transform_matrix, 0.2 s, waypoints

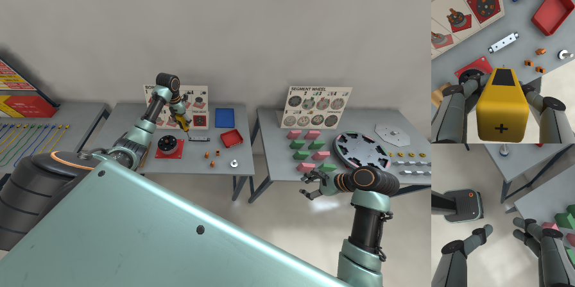R 452 -228 223, 11 32 -94, 99 -10 9, 34, tips 0 -26 146, 12 25 147, -12 25 147. L 515 413 249, 1 -8 -100, -13 -99 7, 36, tips 0 27 145, 12 -26 147, -12 -26 146. Base. Camera 119 32 829, 50 24 -83, 43 -90 0
right matrix: 0.066 0.991 0.113 0.452 0.942 -0.099 0.320 -0.228 0.328 0.085 -0.941 0.223; gripper: 0.034; thumb: 0.000 -0.026 0.146; index: 0.012 0.025 0.147; middle: -0.012 0.025 0.147
left matrix: 0.991 -0.133 0.013 0.515 -0.132 -0.988 -0.077 0.413 0.023 0.075 -0.997 0.249; gripper: 0.036; thumb: 0.000 0.027 0.145; index: 0.012 -0.026 0.147; middle: -0.012 -0.026 0.146
base: 0.000 0.000 0.000

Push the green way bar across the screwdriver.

right matrix: 0.049 0.996 0.076 0.413 0.972 -0.065 0.225 -0.266 0.229 0.063 -0.971 0.223; index: 0.012 0.025 0.146; middle: -0.012 0.025 0.146
left matrix: 0.993 -0.115 0.006 0.497 -0.115 -0.993 -0.022 0.464 0.009 0.022 -1.000 0.252; gripper: 0.021; thumb: 0.000 0.001 0.136; index: 0.012 -0.006 0.140; middle: -0.012 -0.006 0.140
